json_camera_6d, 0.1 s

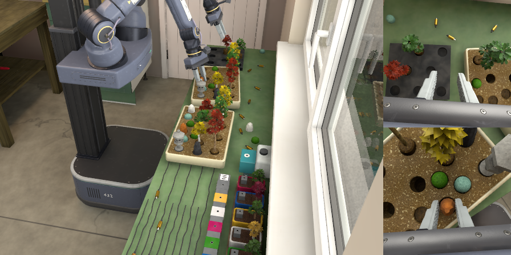R 45 -217 1716, 25 89 39, -65 45 -61, 29. L 153 -461 1836, 41 78 47, -21 59 -78, 37. Base. Camera 917, 1 -80 -60
{"right": {"position": [0.045, -0.217, 1.716], "rotation": [0.714, 0.107, -0.692, -0.654, 0.453, -0.606], "gripper": 0.029}, "left": {"position": [0.153, -0.461, 1.836], "rotation": [0.887, -0.225, -0.403, -0.207, 0.586, -0.784], "gripper": 0.037}, "base": [0.000, 0.000, 0.000]}

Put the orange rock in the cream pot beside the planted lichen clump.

{"right": {"position": [0.045, -0.217, 1.716], "rotation": [0.714, 0.107, -0.692, -0.655, 0.453, -0.606], "gripper": 0.044}, "left": {"position": [0.153, -0.461, 1.836], "rotation": [0.887, -0.224, -0.403, -0.208, 0.586, -0.783], "gripper": 0.037}, "base": [0.000, 0.000, 0.000]}
